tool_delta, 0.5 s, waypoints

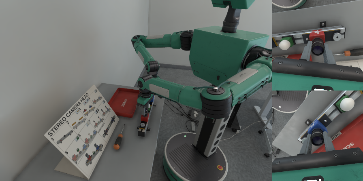R 104 616 933, 0 100 0, -76 0 -64, 30. L 51 618 730, 0 100 0, -53 0 -85, 30. Base. Camera 744, 0 54 84, 100 1 0

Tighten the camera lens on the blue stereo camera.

R500500500500500624470 L500500500500500501470 B500500500
